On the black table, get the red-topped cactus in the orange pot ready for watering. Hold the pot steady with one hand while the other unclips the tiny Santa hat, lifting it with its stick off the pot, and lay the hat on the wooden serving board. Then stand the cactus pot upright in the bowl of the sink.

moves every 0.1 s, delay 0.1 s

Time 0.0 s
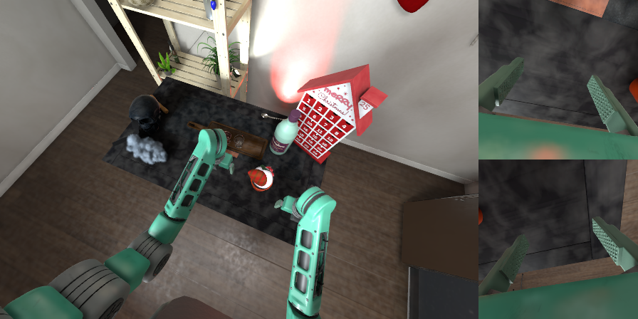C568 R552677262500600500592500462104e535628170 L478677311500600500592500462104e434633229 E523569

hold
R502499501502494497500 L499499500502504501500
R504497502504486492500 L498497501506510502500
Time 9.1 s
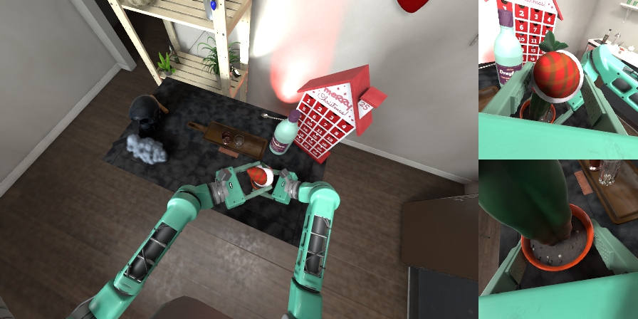C568 R519667293426557536544500590087e539634180 L522622287592514537537500407073e407626188 E523569

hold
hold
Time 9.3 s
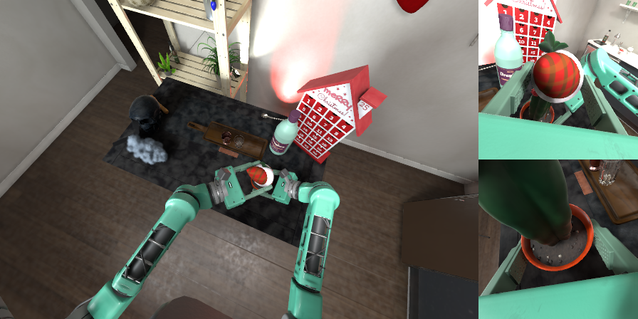C568 R519667293426557536544500590087e539634180 L521621287592514537537500407073e407626188 E523569

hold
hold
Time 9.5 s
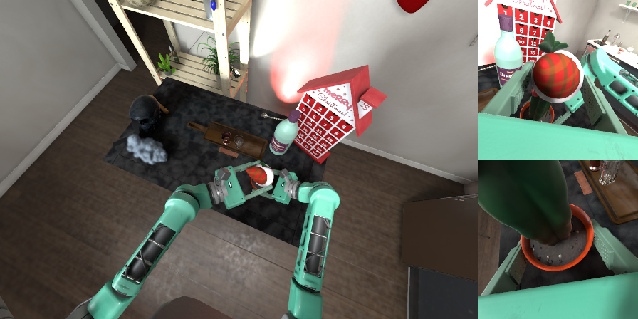C568 R519667293426557536544500590087e539634180 L521621287592514537537500407073e407626188 E523569

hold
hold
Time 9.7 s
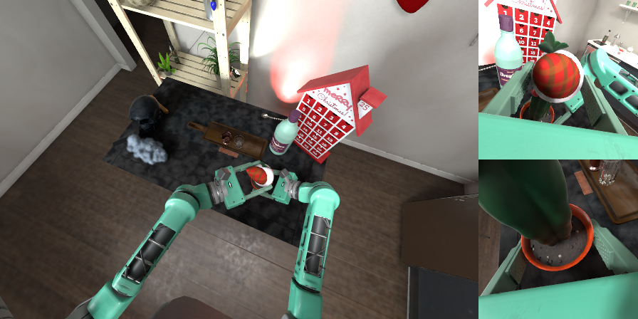C568 R519667293426557536544500590087e539634180 L521621287592514537537500407072e407626188 E523569

hold
L500499500
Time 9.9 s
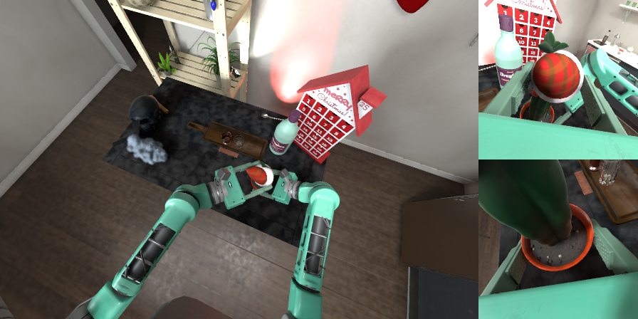C568 R519667293426557536544500590087e539634180 L521621287592514537537500407072e407626188 E523569

L500499500500500500504
hold
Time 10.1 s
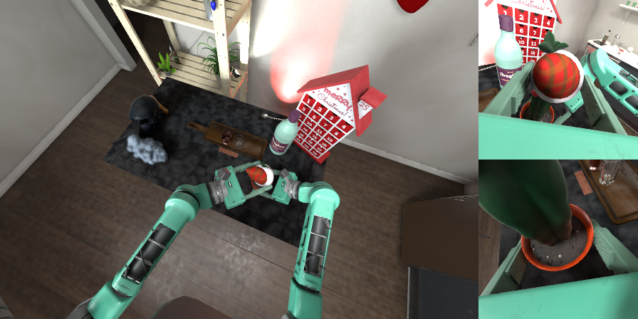C568 R519667293426557536544500590087e539634180 L521621287592514537537500407072e407626188 E523569

hold
hold
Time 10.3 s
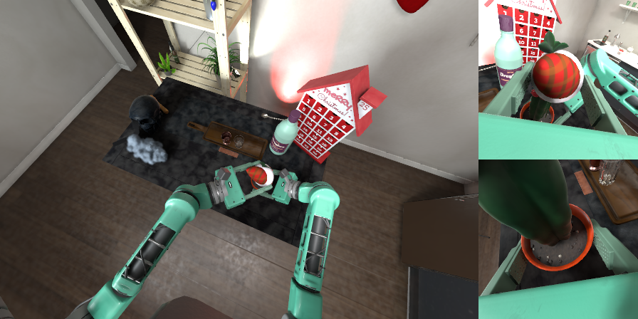C568 R519667293426557536544500590087e539634180 L521621287592514537537500407071e407626188 E523569

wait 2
L494491501
L487482504499499500500
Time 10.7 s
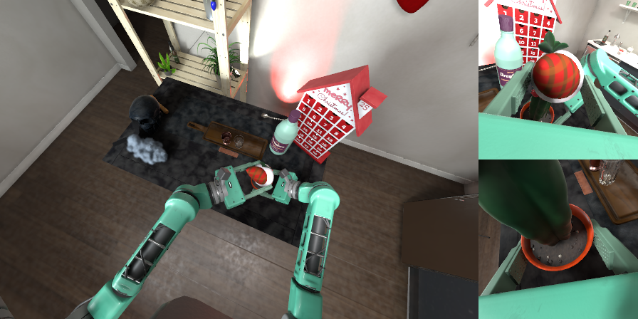C568 R519667293426557536544500590087e539634180 L521621287592514537537500407071e407626188 E523569

L477474514492492499500
L470473525485483499500
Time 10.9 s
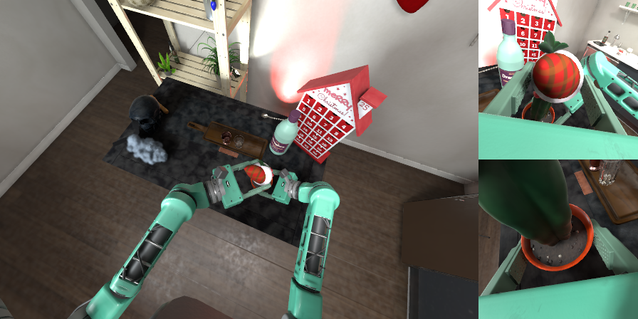C568 R519667293426557536544500590087e539634180 L518616288591515538538498408071e408625187 E523569

L467478535479476499500
L468488540475472500500
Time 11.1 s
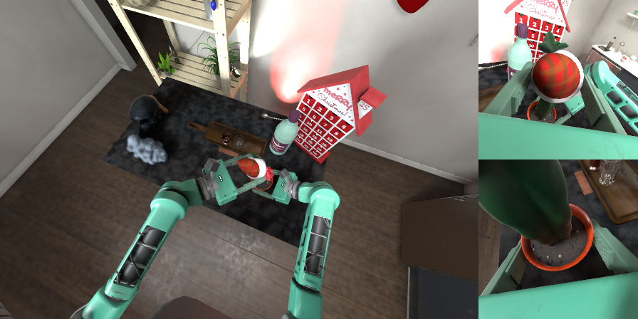C568 R519667293426557536544500590087e539634180 L510610295584521551554483418071e409624186 E523569

L469497543473469499500
L469502546472467499500
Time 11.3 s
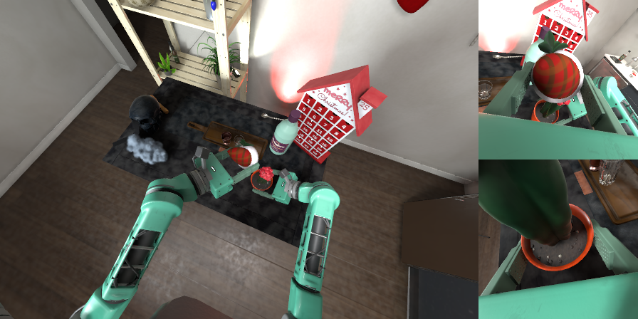C568 R519667293426557536544500590087e539634180 L505609302576529559565472430071e411624190 E523569

L470508547471467499500
L471512547471467499500
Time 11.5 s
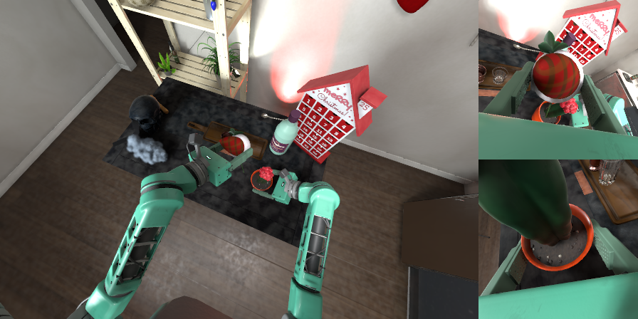C568 R519667293426557536544500590087e539634180 L498610313558544569581457459071e416624198 E523569

L472518546472468500500
L473522545472468500500
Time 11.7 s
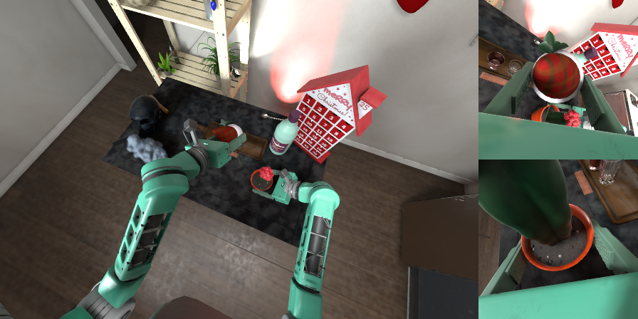C568 R519667293426557536544500590087e539634180 L492614322543557570586451487071e423624208 E523569

L474525544471468500500
L475528544471468499500
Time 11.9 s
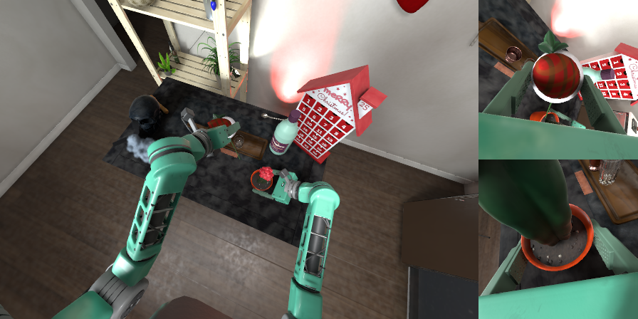C568 R519667293426557536544500590087e539634180 L487619331528571565586452516071e429622220 E523569

L476532543472468499500
L477537542472469499500
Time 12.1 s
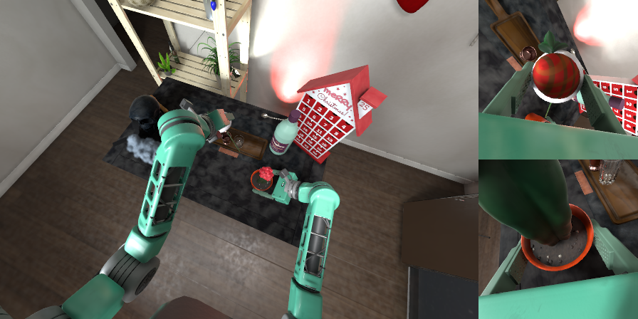C568 R519667293426557536544501590087e539634180 L482625340515583554579457544071e435618232 E523569

L480541540473470499500
L482543537475472499500
